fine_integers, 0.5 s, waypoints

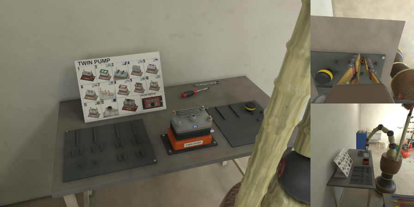R 530 -307 829, -1 9 -100, -98 -20 0, 14. Base. Camera -275 417 1582, 80 -12 -59, -15 -99 0
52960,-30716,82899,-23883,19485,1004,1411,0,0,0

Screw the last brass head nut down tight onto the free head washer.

52623,-27979,85941,-24864,18589,132,974,0,-5,1
